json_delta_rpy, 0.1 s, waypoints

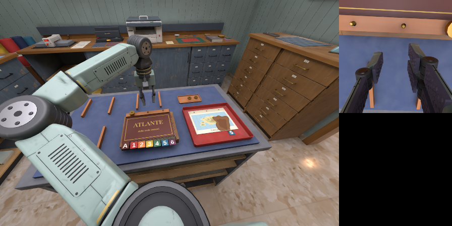R 713 20 983, -1 0 -100, -4 100 0, 36. Base. Camera 236 -13 1350, 70 -11 -71, -16 -99 0

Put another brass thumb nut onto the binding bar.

{"arm": {"position": {"x": 40.3, "y": -90.4, "z": 0.3}, "rotation": {"roll": 0.0, "pitch": -0.3, "yaw": 22.6}}, "base": {"forward": 0.6, "left": -0.2, "turn_left": 0.0}}
